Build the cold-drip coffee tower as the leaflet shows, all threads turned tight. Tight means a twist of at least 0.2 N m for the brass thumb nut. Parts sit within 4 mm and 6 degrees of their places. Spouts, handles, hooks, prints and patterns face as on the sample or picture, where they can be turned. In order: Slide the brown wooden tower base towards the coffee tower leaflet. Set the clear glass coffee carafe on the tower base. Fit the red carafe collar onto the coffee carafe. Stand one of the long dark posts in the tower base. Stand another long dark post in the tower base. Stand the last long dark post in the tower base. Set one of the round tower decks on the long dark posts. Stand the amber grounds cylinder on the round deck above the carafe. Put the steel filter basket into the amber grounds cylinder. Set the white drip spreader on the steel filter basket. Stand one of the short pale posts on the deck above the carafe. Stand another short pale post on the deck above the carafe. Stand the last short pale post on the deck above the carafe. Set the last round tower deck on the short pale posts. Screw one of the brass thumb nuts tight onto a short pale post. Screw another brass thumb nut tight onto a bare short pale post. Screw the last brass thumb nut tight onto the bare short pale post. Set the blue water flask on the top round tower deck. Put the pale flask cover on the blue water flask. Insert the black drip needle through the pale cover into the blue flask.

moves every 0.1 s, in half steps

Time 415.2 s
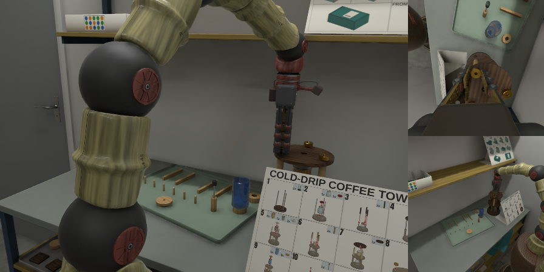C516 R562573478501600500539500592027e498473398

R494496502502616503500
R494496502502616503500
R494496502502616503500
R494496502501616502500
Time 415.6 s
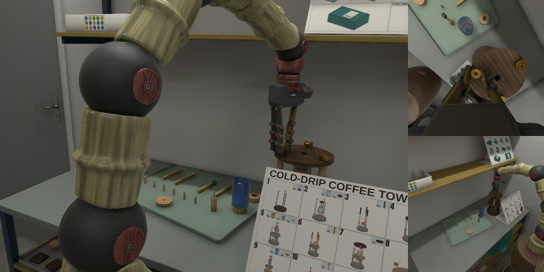C516 R562573478501600500594499533026e498473398

R495496503501616502500
R497496502504616502500
R497496502504616502500
R497496502504616502500
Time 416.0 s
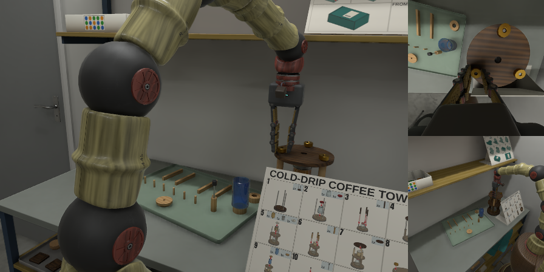C516 R561573478501600500588499453026e498473398

R497496502502616503500
R497496502504616502500
R497498502503616501500
R497498502503616501500
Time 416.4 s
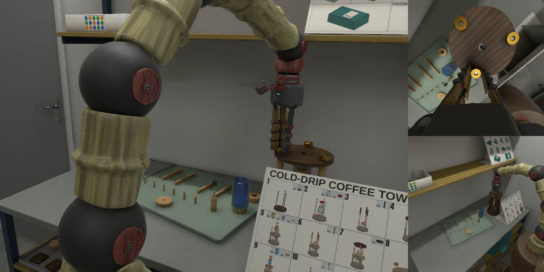C516 R561573478501600500526499403026e498473398

R497498502504616502500
R497498502504616502500
R497498502503616501500
R496498501503616501500
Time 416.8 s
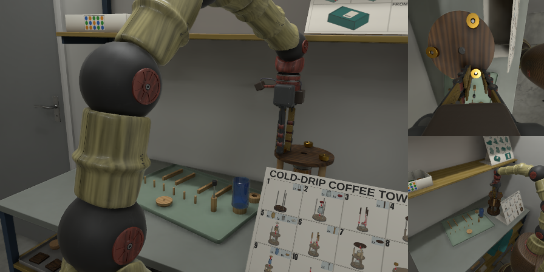C516 R561573478500600500446500416026e498473398

R496498501503616501500
R496498501503616501500
R496498501503616501500
R496498501503616501500
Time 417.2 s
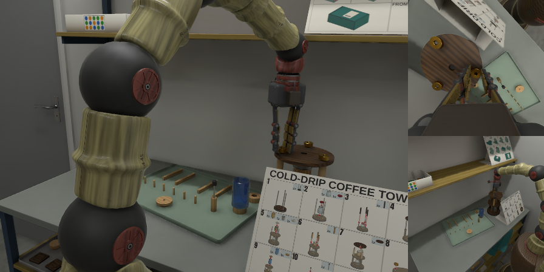C516 R561573478500600500402500482026e498473398

R496498501503616501500
R496498501501608502500
R496498501501570502500
R496498501501528502500
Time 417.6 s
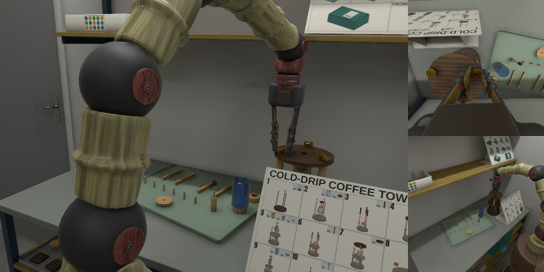C516 R561573478501600500409501542026e498473398

hold
hold
R496498501503500501511
R496498501503498501500
R496498501501490502500
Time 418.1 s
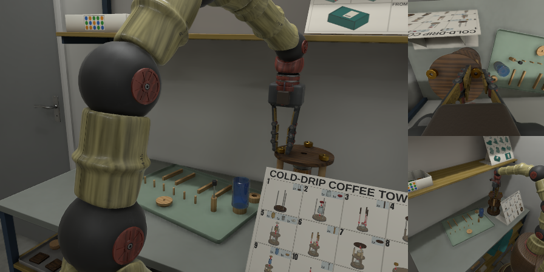C516 R561573478501600500409501542026e498473398

R496498501500478500500
R496496501500444500500
R498496497502408499500
R499494496502390499500
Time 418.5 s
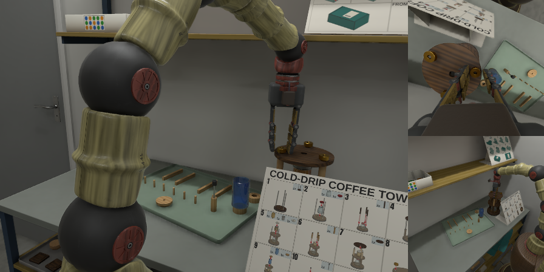C516 R561574478500600501400501496037e498473398

R498496497499386498500
R497494499499386498500
R497496499499386498500
R498496497500386500500
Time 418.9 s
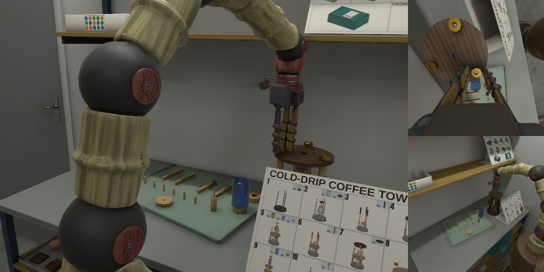C516 R561573478501600500435501424037e498473398

R498498497499384498500
R498496497501386497500
R496496498501386497500
R496496498499386498500
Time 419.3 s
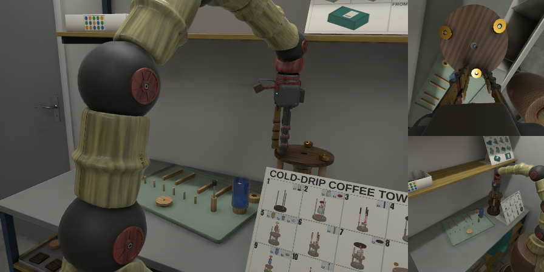C516 R561573478501600501512501401037e498473398

R497496499499386498500
R499496498499386498500
R499496498499386498500
R498498497499386498500
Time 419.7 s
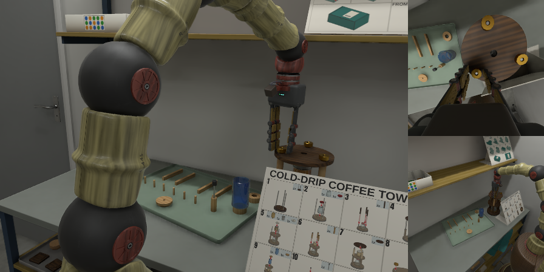C516 R561573478500600500581500441037e498473398

R496498498499386498500
R496496498499386498500
R497496499500386500500
R499496498502386499500
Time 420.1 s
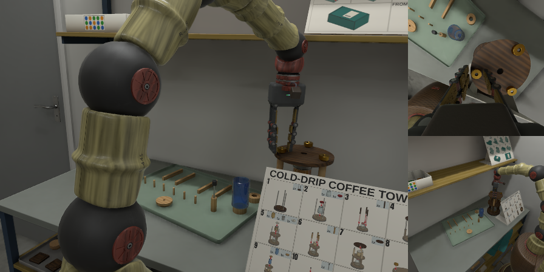C516 R561573478500600500598500519037e498473398

R499498498501386497500
R496496498501386497500
R496496498499386498500
R498496497499386498500
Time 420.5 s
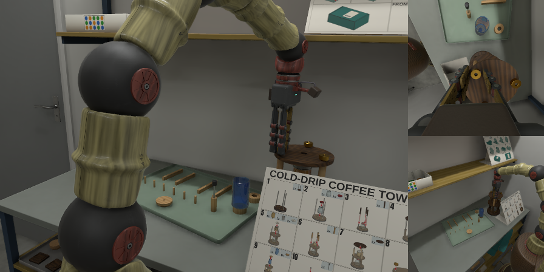C516 R561573478500600500553500585037e498473398

R499496498501386497500
R497496499501386497500
R496496498499386498500
R496496498499384498500
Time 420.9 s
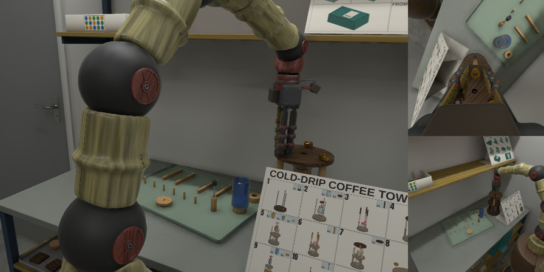C516 R561573478500600500474500597037e498473398

R497496499499392498500
R498498497502432499500
R498498497500474500500
R498496497500496500500
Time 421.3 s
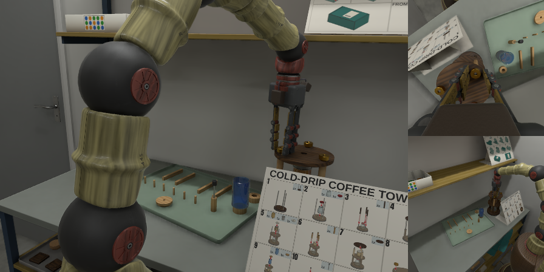C516 R561573478500600500438500578037e498473398

hold
R497496499500500500481
R496496498500502500500
hold
R498496497500506500500
